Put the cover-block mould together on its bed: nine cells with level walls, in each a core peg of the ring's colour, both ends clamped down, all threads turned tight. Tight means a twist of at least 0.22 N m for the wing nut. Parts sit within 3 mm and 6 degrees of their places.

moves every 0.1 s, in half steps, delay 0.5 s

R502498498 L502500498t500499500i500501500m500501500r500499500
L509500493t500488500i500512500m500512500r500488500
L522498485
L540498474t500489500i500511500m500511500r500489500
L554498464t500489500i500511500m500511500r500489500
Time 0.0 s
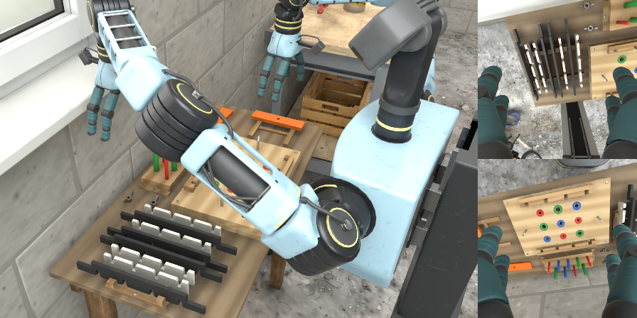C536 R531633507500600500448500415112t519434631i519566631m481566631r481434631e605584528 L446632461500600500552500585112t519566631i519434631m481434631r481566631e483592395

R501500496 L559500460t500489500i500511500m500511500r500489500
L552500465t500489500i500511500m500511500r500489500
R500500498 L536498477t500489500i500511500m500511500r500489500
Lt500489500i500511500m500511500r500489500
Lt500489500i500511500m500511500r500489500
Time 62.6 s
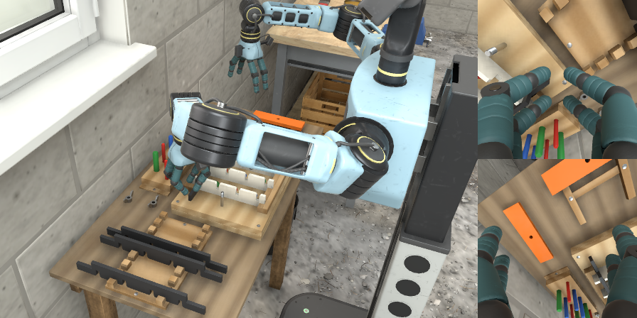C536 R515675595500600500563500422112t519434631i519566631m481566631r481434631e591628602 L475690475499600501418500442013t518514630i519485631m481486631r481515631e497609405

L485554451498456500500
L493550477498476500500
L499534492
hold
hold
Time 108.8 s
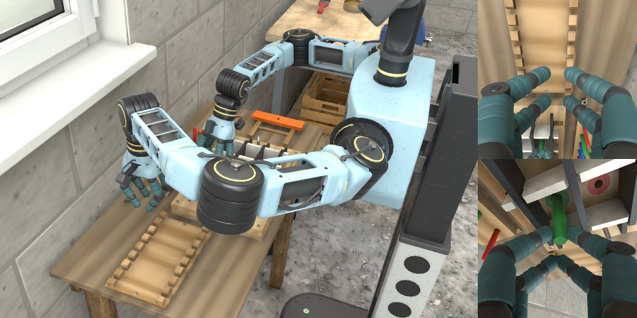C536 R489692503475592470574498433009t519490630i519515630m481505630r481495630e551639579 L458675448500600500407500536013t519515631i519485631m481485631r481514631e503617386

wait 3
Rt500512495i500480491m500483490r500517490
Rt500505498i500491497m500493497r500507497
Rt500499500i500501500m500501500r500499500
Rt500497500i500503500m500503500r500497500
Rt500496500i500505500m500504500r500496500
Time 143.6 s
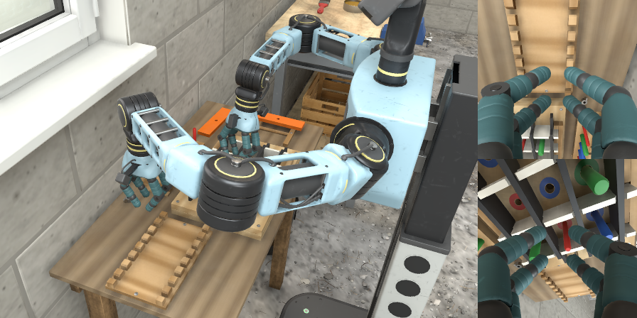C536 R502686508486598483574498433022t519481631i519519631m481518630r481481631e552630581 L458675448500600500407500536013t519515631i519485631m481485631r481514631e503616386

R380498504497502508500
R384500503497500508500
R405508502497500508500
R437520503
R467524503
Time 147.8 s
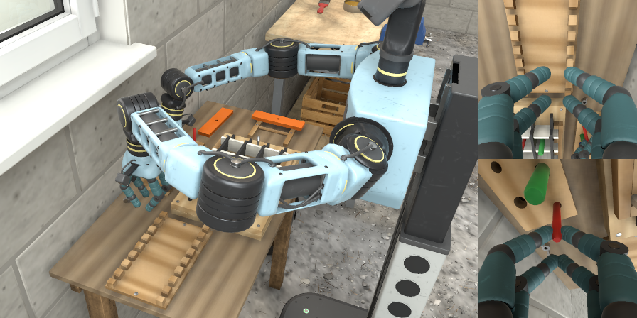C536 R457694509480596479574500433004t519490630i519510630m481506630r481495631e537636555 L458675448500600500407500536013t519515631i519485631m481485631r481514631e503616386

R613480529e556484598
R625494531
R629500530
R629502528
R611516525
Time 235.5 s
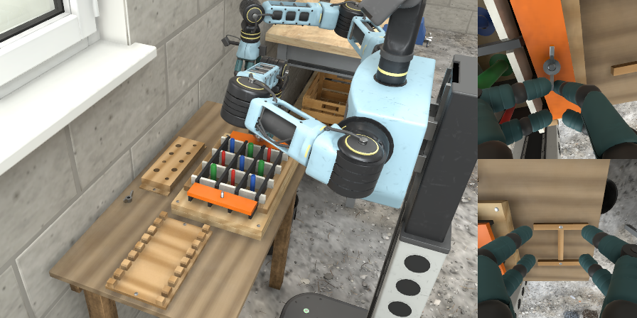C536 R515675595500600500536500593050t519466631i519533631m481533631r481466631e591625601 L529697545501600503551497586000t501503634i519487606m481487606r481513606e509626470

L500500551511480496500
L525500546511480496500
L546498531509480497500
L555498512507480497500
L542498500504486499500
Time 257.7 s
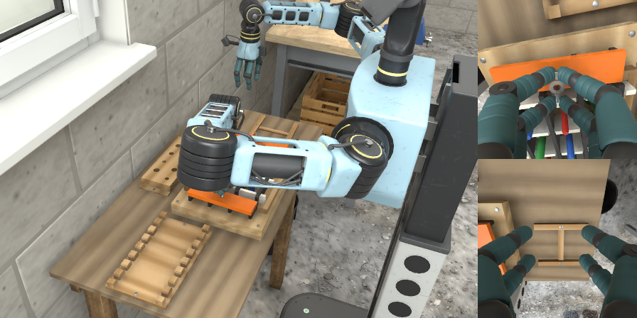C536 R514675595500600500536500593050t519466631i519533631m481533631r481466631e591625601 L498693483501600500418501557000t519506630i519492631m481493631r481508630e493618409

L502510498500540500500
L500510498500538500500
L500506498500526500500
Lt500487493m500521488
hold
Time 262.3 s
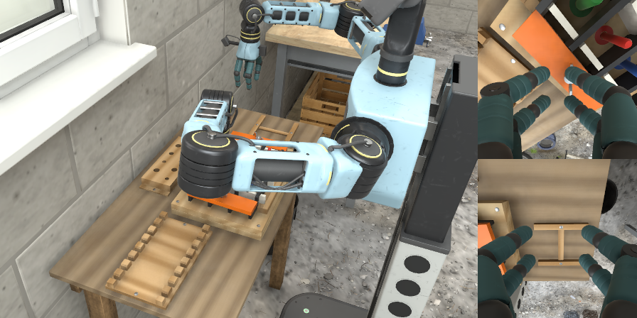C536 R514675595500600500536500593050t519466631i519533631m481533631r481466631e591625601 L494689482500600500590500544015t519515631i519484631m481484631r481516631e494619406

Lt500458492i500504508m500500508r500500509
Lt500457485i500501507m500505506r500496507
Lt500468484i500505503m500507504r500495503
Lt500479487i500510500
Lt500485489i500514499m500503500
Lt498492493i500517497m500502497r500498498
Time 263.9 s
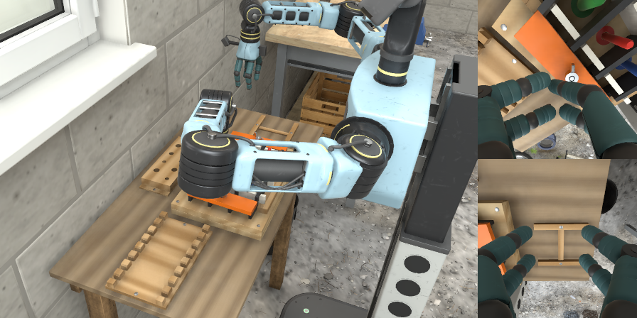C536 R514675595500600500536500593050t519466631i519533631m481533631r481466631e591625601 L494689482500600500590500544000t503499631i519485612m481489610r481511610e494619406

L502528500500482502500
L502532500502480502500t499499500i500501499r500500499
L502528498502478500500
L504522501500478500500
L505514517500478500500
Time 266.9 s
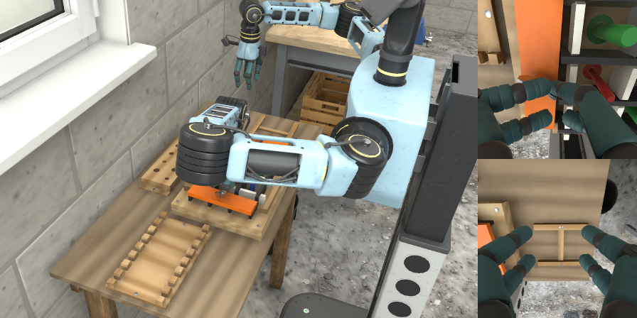C536 R515675595500600500536500593050t519466631i519533631m481533631r481466631e591625601 L503697487499600500531500595000t502499632i519487605m481487605r481513605e492620414

L461500488498486500500t500496498
Lt500495498
L488502496t500496498
Lt499498499
hold
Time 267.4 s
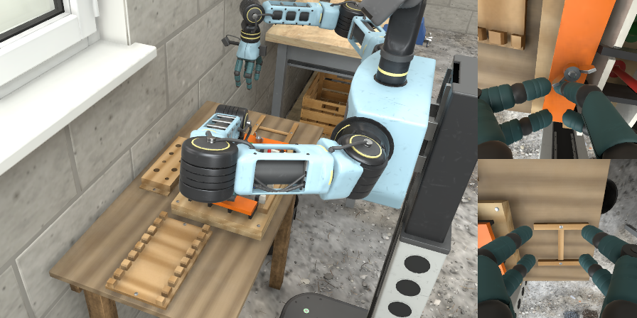C536 R515675595500600500536500593050t519466631i519533631m481533631r481466631e591625601 L500697478500600501516499599001t501504634i519487605m481487605r481513605e494620404

hold
L488500514500492500500t499501500
L475500529500486500500
L479500545500480500500t499502501
L494500554500480500500t499503501
L518500551502478500500e490496551
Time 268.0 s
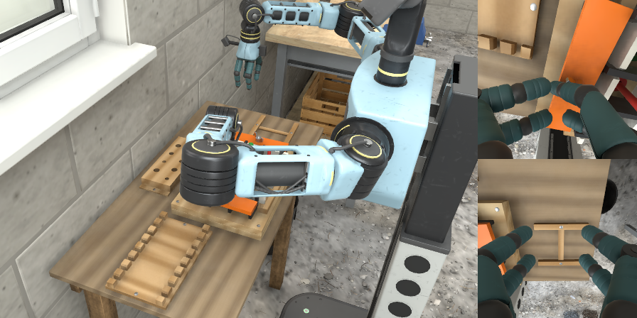C536 R515675595500600500536500593050t519466631i519533631m481533631r481466631e591625601 L497697477500600500513500599000t501498631i519487605m481487605r481513605e494621403

L538500540502478502500t499504501e493494543
L552500518502478502500e498490528
L557500497500480500500t499504501
L549500473500480500500t499503501
L535500455500480498500
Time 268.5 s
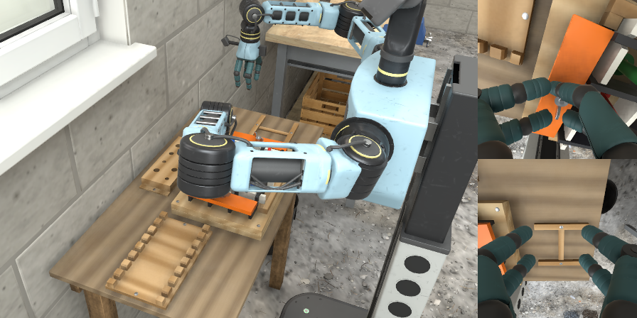C536 R514675595500600500536500593050t519466631i519533631m481533631r481466631e591625601 L494697484500600499502500600000t501497631i519487605m481487605r481513605e492621412

L510500445500478498500
L488500444500478498500
L466500456500478500500t500496498
L452500472500478500500t500495498
L446500498500478500500t500494498
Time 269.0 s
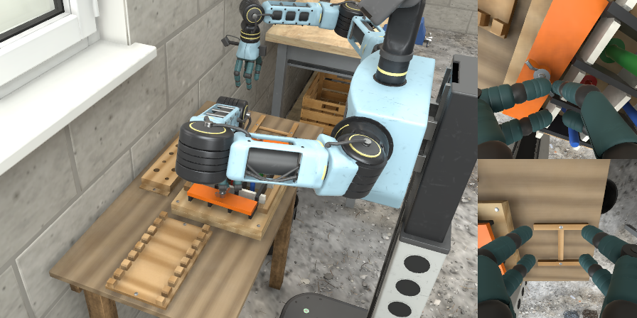C536 R515675595500600500536500593050t519466631i519533631m481533631r481466631e591625601 L503697486499600500486500599000t501503634i519487605m481487605r481513605e492619413

L449500518500478500500t500495498
L463502541500480500500
L486500552500480502500
L512500552500480502500t500503501
L534498544500478502500
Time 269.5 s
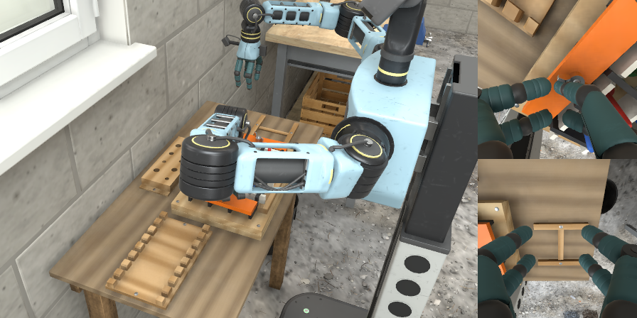C536 R515675595500600500536500593050t519466631i519533631m481533631r481466631e591625601 L500697478500600500471500596000t501501633i519487605m481487605r481513605e494620404

L549498524502478500500t499505501
L556500503502478500500t499504501e500492514
L552500478502478500500t499503501
L539500457500478500500t499500500
L516500446500480498500t499499500
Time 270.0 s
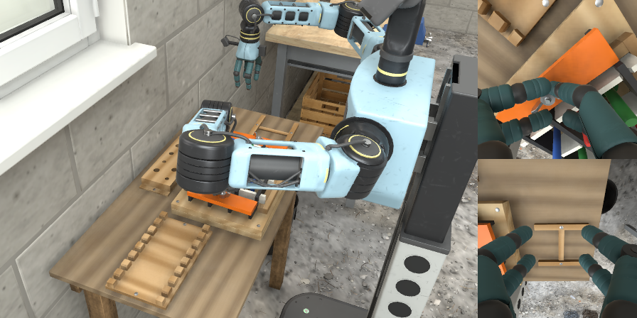C536 R514675595500600500536500593050t519466631i519533631m481533631r481466631e591625601 L495697486500600500457500590000t502496631i519487605m481487605r481513605e492620414

L495500443500480498500
L472500455500480498500t499496498
L458500469498478500500t500496498
L466496483498478500500t500496498
L483490491500478500500t500497499
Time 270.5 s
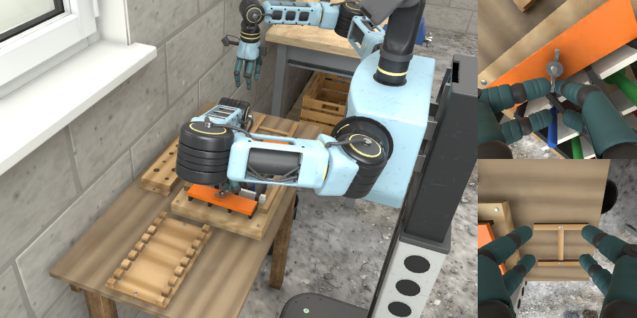C536 R515675595500600500536500593050t519466631i519533631m481533631r481466631e591625601 L504697485499600500443499582000t501504633i519487605m481487605r481513605e493619411

L496478497500478500500
L504466501500478500500
L506460501500478500500t500501500
L506460499500480500500
L502472498
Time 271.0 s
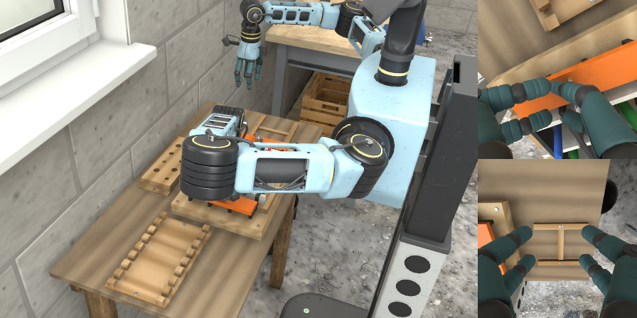C536 R515675595500600500536500593050t519466631i519533631m481533631r481466631e591625601 L499697478500600500431500572000t501499632i519487605m481487605r481513605e494619404

hold
L500494498500498500500
hold
hold
hold
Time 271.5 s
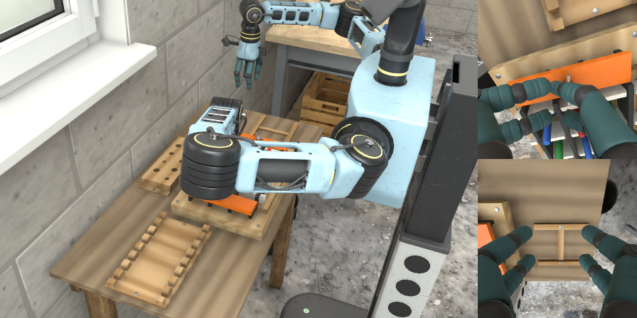C536 R515675595500600500536500593050t519466631i519533631m481533631r481466631e591625601 L499690478500600500421500561000t501499632i519487605m481487605r481513605e495617403

Lt501504502i500499503m500498503r500501503
L502500498t504520506i500488515m500488515r500512515
Lt511542506i500469525m500468525r500532525
Lt514555500i500456523m500456523r500544523
Lt511545495i500461513m500461513r500539513
Lt506530493i500475504m500475504r500525504
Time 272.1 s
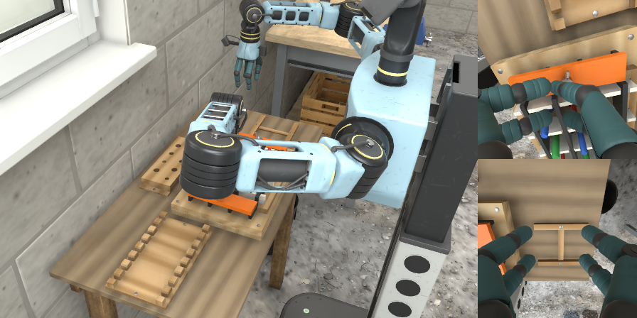C536 R514675595500600500536500593050t519466631i519533631m481533631r481466631e591625601 L499689478500600500420500560000t501499632i519487605m481487605r481513605e495616403

Lt504514495i500485499m500485499r500515499
Lr500508499
hold
Lt501489500i500512500m500511500r500489500
L500500502i500512500m500512500
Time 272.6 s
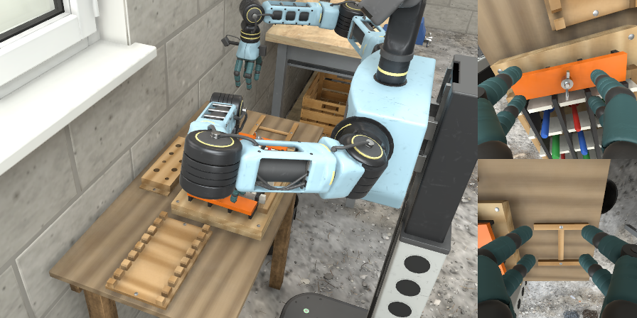C536 R514675595500600500536500593050t519466631i519533631m481533631r481466631e591625601 L499689478500600500420500560095t515556635i519445632m481445632r481555632e495616403

L499502504t500489500i500512500m500511500r500488500
L501502506500498500500t500491499i500510499m500510499r500490499
L501502506t500490499i500511499m500511499r500490499
L501502506t500490500i500511500m500511500r500489500
L499502506t500489500i500512500m500512500r500488500
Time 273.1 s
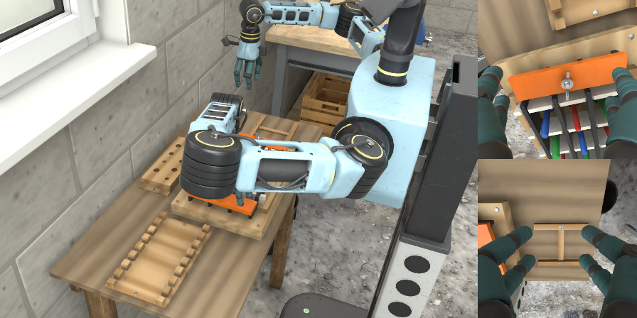C536 R514675595500600500536500593050t519466631i519533631m481533631r481466631e591625601 L499689478500600500420500560104t518560632i519440632m481440632r481561632e495616403

L501502506t500488500i500513500m500512500r500488500
L501502506t500489500i500512500m500512500r500488500
L501502504t500488500i500512500m500512500r500488500
L499502504500498500500t500488500i500512500m500512500r500488500
L499502504t500488500i500512500m500512500r500488500
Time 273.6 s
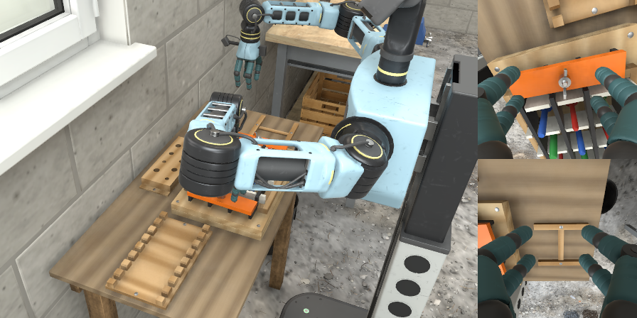C536 R514675595500600500536500593050t519466631i519533631m481533631r481466631e591625601 L499690480500600500419500559072t518544631i519456631m481456631r481544631e494617405

L499502506t500488500i500512500m500512500r500488500
L501502506t500497499i500504499m500504499r500496499
L501502506t500492498i500511497m500511497r500489497
L501502506t500498499i500503499m500503499r500497499
L501508504t500492498i500510497m500511497r500489497
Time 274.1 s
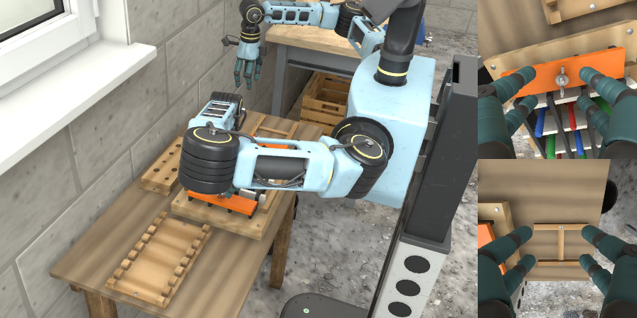C536 R514675595500600500536500593050t519466631i519533631m481533631r481466631e591625601 L499690481500600500419500559037t519526631i519473631m481473631r481528631e494617407

L500520502500498500500t500500501i500499501m500500501r500500501e497502508
L500530500t500497499i500504499m500504499r500496499
L500534498t500503501i500496502m500496502r500504502
L502528498t500502501i500497502m500497502r500502502
hold
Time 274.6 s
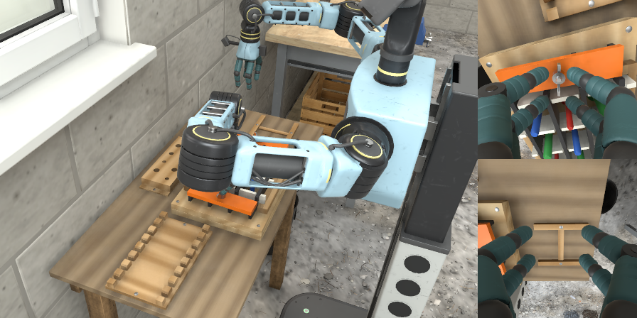C536 R514675595500600500536500593050t519466631i519533631m481533631r481466631e591625601 L499691483500600500419500558015t519516630i519485630m481484630r481516630e493617409

Lm500499501r500501501
hold
hold
Lt500495500i500506500m500506500r500494500
hold
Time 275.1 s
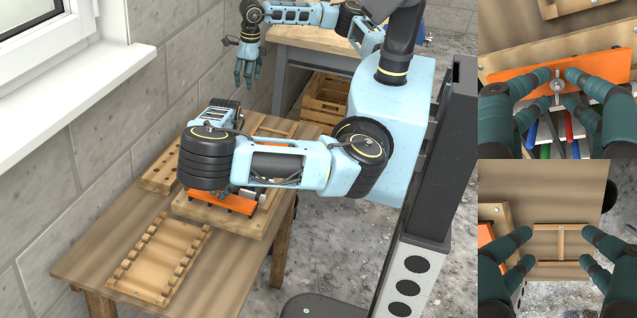C536 R514675595500600500536500593050t519466631i519533631m481533631r481466631e591625601 L499697483500600500418500557015t519516631i519485631m481485631r481515631e493619410

Lt500495500m500506500
Lt500495500i500506500m500506500r500494500
Lt500495500i500506500m500506500r500494500
Lt500495500i500506500m500506500r500494500
L500500498500524500500t500499500i500502499m500503499r500497499
L500500498500568500500t500491495i500515492m500515492r500485492
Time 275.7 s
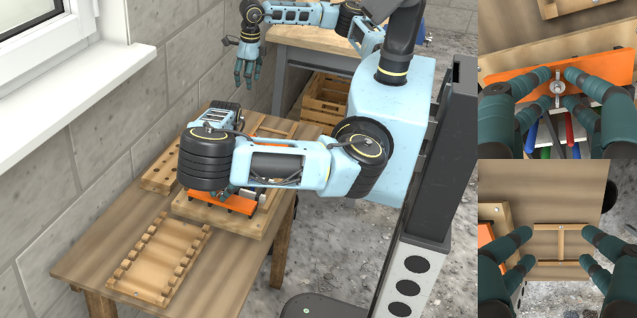C536 R514675595500600500536500593050t519466631i519533631m481533631r481466631e591625601 L499697483500600500418500558008t519512631i519488631m481488631r481512631e493619410

L500500498500608500500t500483490i500527483m500526483r500473483
L500500498500630500500t500479486i500534476m500533476r500466475e500502502
L500498498500638500500t500480488i500533477m500532477r500467476
L502498498502642500500
L502498498502630500500t500481489
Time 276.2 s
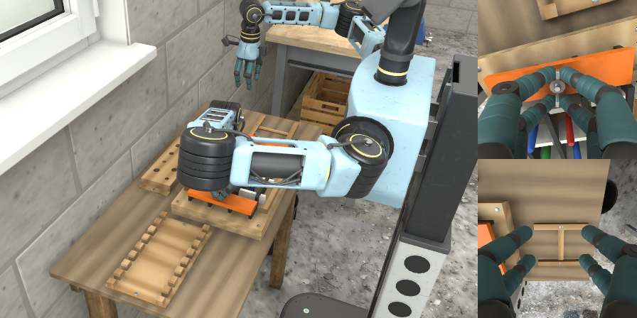C536 R515675595500600500536500593050t519466631i519533631m481533631r481466631e591625601 L499697483500600500422500563001t518509632i519491632m481492632r481509632e493619410

L502498498502608500500
L500498498500586502500e500496502
L500498498500574502500
L500498498500570500500
L500498498500570500500
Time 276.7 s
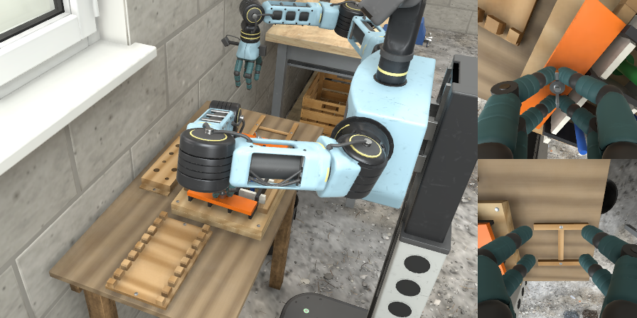C536 R514675595500600500536500593050t519466631i519533631m481533631r481466631e591625601 L499697483500600500505500600000t519506630i519493631m481494631r481507631e493620410

L500498498500570500500
L502498498500570500500
L502498498500562500500
L502498498500548500500t500482490m500530479
L502500498500490500500
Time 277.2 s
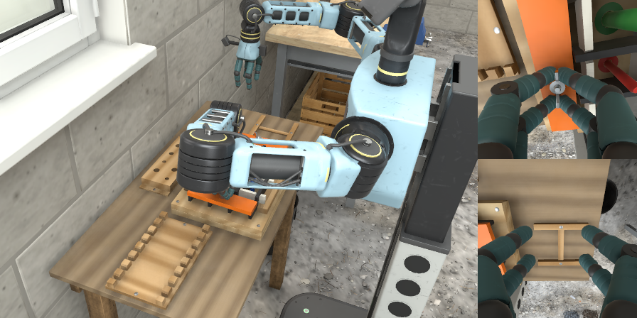C536 R515675595500600500536500593050t519466631i519533631m481533631r481466631e591625601 L499697483500600500561500579000t519506630i519493631m481494631r481508631e493620410

hold
hold
hold
hold
Lt500486493i500523486m500523486r500476486
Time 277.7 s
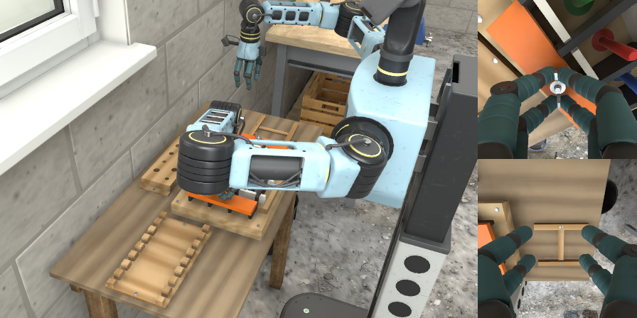C536 R514675595500600500536500593050t519466631i519533631m481533631r481466631e591625601 L498697483500600499588501548000t519506629i519492631m481495630r481509632e493621410

Lt500496498i500507497m500507497r500492497
Lt500501500i500499500m500499500r500501500
L500498498t500503500i500497500m500497500r500503500
Lt500505500i500494500m500494500r500506500
Lt500508500i500492499m500492499r500507499
Lt500506501i500494500m500494500r500506500
L502500498t500503501r500503500
Li500499500m500499500
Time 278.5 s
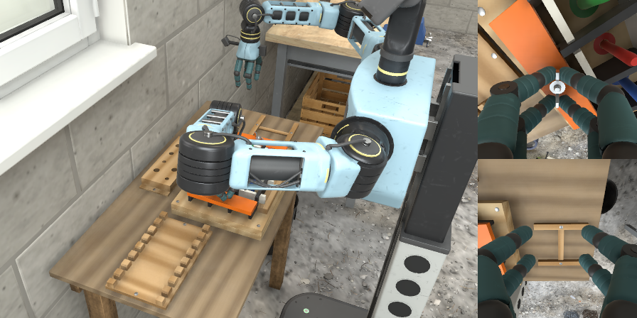C536 R515675595500600500536500593050t519466631i519533631m481533631r481466631e591625601 L499697483500600499582501558002t519509630i519491631m481491631r481509631e492621410

hold
L502494498
L500476498
L497456493
L485440481
L465432466
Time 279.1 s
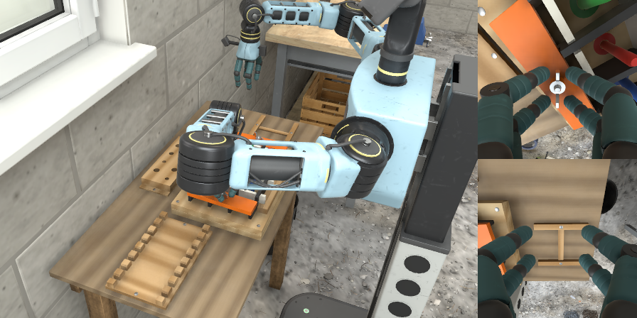C536 R514675595500600500536500593050t519466631i519533631m481533631r481466631e591625601 L499697483500600499582501558015t519516631i519484631m481484631r481516631e492621410

L442442445
L422454427e525492431
L410466415500500500500e529494428
L406470413
L404470411
